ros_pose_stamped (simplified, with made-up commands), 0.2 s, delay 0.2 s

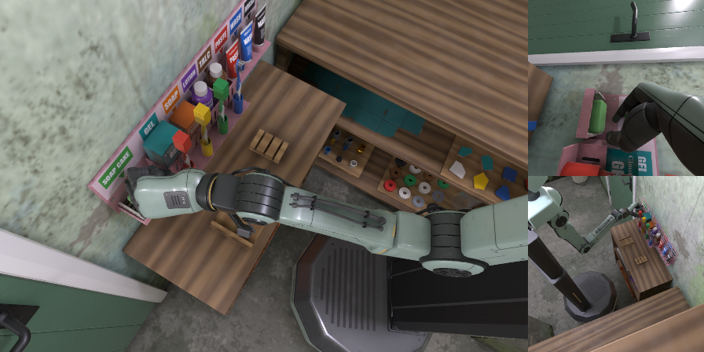R 709 -79 975, 53 -59 -62, 82 55 18, 10, tips 19 36 148, 21 77 150, 8 52 90, -13 49 80. Camera 504 155 1654, -3 -37 -93, -99 -11 7
pose: {position: {x: 0.7091, y: -0.0792, z: 0.9748}, orientation: {x: 0.456, y: 0.774, z: -0.132, w: 0.418}}
gripper: {position: 0.0100}
thumb: {thumb_x: 0.0195, thumb_y: 0.0355, thumb_z: 0.1485}
index: {index_x: 0.0205, index_y: 0.0769, index_z: 0.1502}
middle: {middle_x: 0.0077, middle_y: 0.0524, middle_z: 0.0897}
ring: {ring_x: -0.0134, ring_y: 0.0486, ring_z: 0.0800}

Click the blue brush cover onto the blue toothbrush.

pose: {position: {x: 0.7198, y: -0.0851, z: 0.9642}, orientation: {x: 0.456, y: 0.774, z: -0.132, w: 0.418}}
gripper: {position: 0.0105}
thumb: {thumb_x: 0.0197, thumb_y: 0.0358, thumb_z: 0.1486}
index: {index_x: 0.0202, index_y: 0.0770, index_z: 0.1502}
middle: {middle_x: 0.0076, middle_y: 0.0524, middle_z: 0.0901}
ring: {ring_x: -0.0135, ring_y: 0.0492, ring_z: 0.0797}
